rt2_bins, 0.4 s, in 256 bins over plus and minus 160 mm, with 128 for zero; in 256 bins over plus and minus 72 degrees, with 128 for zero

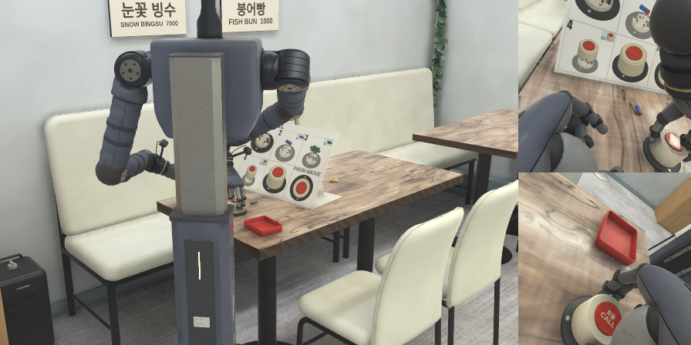R 349 -14 33, -1 1 -100, -84 -54 0, 52, tips 15 14 124, 24 80 125, 6 81 125, -10 43 56, -22 42 51. L 405 131 79, -36 -74 -57, -90 43 1, 27, tips 15 -18 124, 15 -76 126, 6 -44 74, -10 -40 66, -21 -39 60. Base. Camera -1525 -337 713, 95 12 -28, 13 -99 -1

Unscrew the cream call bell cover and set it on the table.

0 128 128 129 128 128 187 156 127 109 133 129 137 130 128 139 131 128 128 128 128 128 128 128 128 128 128 128 128 182 128 128 128 128 128 128 128 128 128 128 128 128 128 128 128 128 128 128
